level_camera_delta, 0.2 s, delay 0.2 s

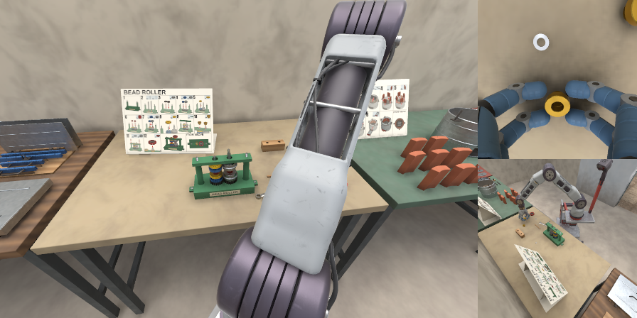R 355 525 646, 1 100 0, -14 0 99, 19, tips 18 -18 131, 18 17 131, -18 17 131, -18 -17 131. Head -56 37. Camera 530, 0 60 80, 100 0 0

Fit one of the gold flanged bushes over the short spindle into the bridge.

R500500500500500500487t500506500i500492500m500492500r500508500 E501500
